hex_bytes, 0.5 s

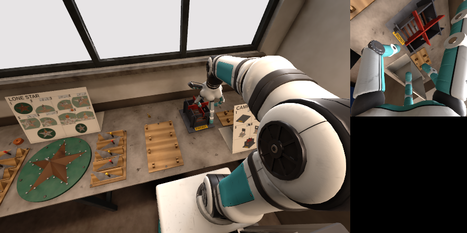R 174 484 512, 7 96 25, 94 -15 30, 70, tips 0 -43 146, 113 -37 129, 25 35 147, -25 35 146, -112 -36 129. Base. Camera 750, 0 76 65, 100 0 0

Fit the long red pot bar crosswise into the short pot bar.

done
